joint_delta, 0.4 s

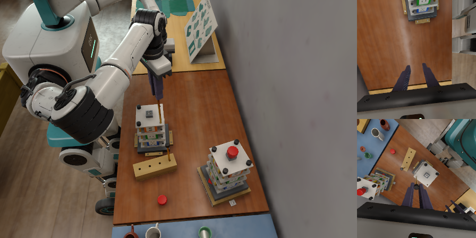R joints 129 43 -104 116 -59 90 40, 362 -162 354, 0 1 -100, -49 87 1, 16. L joints 92 43 -95 119 -91 87 -14, 380 150 179, 0 0 -100, -100 0 0, 41. Torso joints 387. Base. Camera 391 -721 931, 5 61 -79, 100 -9 -1

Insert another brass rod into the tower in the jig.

R467507473537453454516497 L501500500500501501500500 B500500500
